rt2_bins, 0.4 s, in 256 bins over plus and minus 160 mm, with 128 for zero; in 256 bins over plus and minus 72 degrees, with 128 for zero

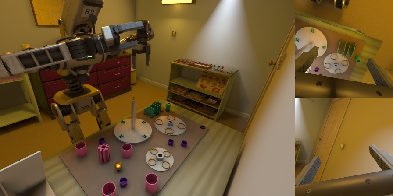R 506 -20 509, 50 83 23, 63 -53 56, 110. L 345 211 328, 0 0 -100, 0 100 0, 110. Base. Camera 883 -454 547, -52 72 -46, 79 61 6

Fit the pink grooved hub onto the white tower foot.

0 161 58 93 135 172 92 0 128 128 128 128 128 128 0 128 128 128
